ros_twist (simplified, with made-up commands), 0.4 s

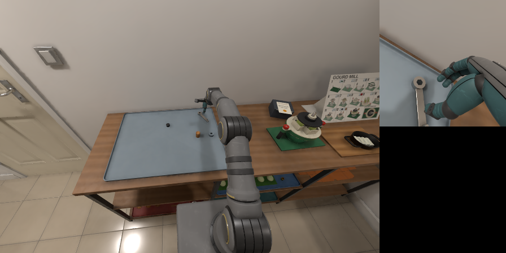R 703 -13 80, 2 13 -99, 98 -21 -1, 41, tips 13 13 104, 20 66 105, 5 66 105. Base. Head -6 47. Camera 19 151 662, 68 -7 -73, -10 -99 0

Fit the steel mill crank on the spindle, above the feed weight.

twist: {linear: {x: 0.058, y: 0.025, z: -0.052}, angular: {x: 0.05, y: -0.03, z: -0.23}}
gripper: {position: 0.041}
thumb: {thumb_x: 0.000, thumb_y: 0.000, thumb_z: 0.000}
index: {index_x: 0.000, index_y: 0.000, index_z: 0.000}
middle: {middle_x: 0.000, middle_y: 0.000, middle_z: 0.000}
cmd_vel: {linear: {x: 0.000, y: 0.000}, angular: {z: 0.000}}
head: {pan: 0.00, tilt: 0.00}
